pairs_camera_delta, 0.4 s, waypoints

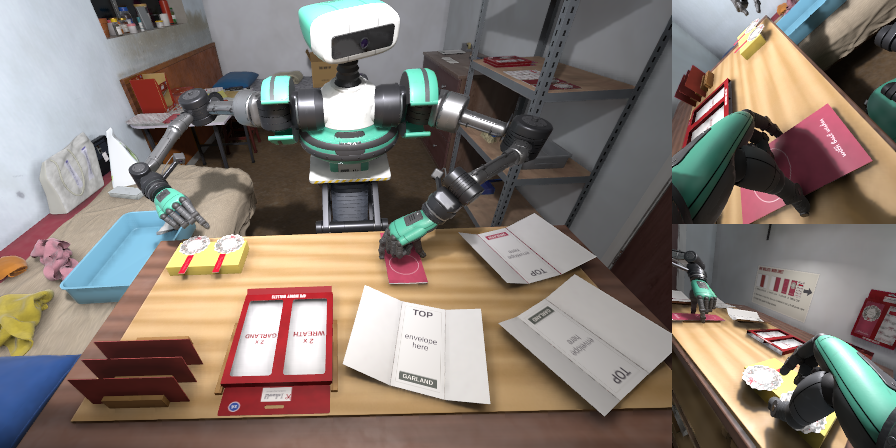R -341 0 790, 66 68 31, 39 4 -92, 19, tips 15 23 124, 15 71 126, 6 43 74, -10 41 66, -21 39 60. L 160 74 747, 4 80 60, 100 -4 -2, 59, tips 15 6 124, 15 -94 125, 6 -43 75, -10 -40 66, -22 -39 60. Base. Camera 542, -5 -80 -60

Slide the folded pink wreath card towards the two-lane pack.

R: position x=+0 y=+0 z=+0 rotation rx=+0.1 ry=-0.6 rz=+0.0 grip=+1 thumb thumb_x=+0 thumb_y=+0 thumb_z=+0 index index_x=+1 index_y=+2 index_z=+1 middle middle_x=+0 middle_y=+0 middle_z=+0 little little_x=-1 little_y=+0 little_z=+0 | L: position x=+0 y=+1 z=+0 rotation rx=+0.3 ry=+0.0 rz=+0.1 grip=-15 thumb thumb_x=+0 thumb_y=-4 thumb_z=+2 index index_x=+0 index_y=+8 index_z=+2 middle middle_x=+0 middle_y=+0 middle_z=-3 ring ring_x=+0 ring_y=+0 ring_z=-3 little little_x=+1 little_y=+0 little_z=-3 | base forward=+0 left=+0 turn_left=+0.0
